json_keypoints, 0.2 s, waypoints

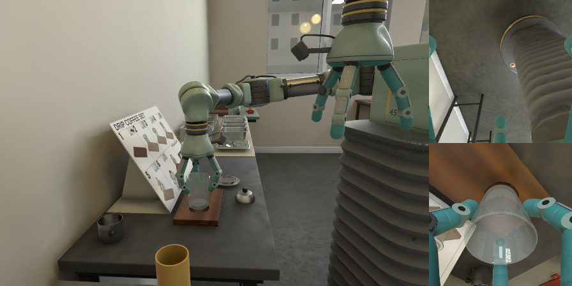R 615 -140 88, 0 0 -100, 0 100 0, 57, tips 0 -36 146, 31 18 146, -32 18 147. L 385 158 306, 0 0 -100, 18 -98 0, 142, tips 0 82 147, 71 -41 147, -71 -41 147. Base. Camera 684 547 386, -16 -95 -25, -98 17 -2
{"right": {"points": [614.4, -139.3, 207.7, 614.7, -177.9, 87.8, 614.7, -101.4, 87.6], "thumb": [0.0, -35.5, 146.2], "index": [31.5, 17.9, 146.3], "middle": [-32.3, 18.3, 146.6]}, "left": {"points": [385.1, 157.9, 425.7, 399.8, 78.2, 305.8, 370.3, 237.6, 305.7], "thumb": [0.0, 82.0, 146.6], "index": [71.1, -41.0, 146.5], "middle": [-71.1, -41.0, 146.5]}, "base": [0.0, 0.0, 0.000]}

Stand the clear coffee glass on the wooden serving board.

{"right": {"points": [613.9, -137.6, 207.3, 614.3, -168.9, 87.4, 614.3, -107.0, 87.3], "thumb": [0.0, -25.2, 143.7], "index": [18.9, 10.7, 142.2], "middle": [-18.3, 10.5, 142.3]}, "left": {"points": [385.2, 157.9, 425.7, 399.9, 78.1, 305.7, 370.3, 237.5, 305.6]}}
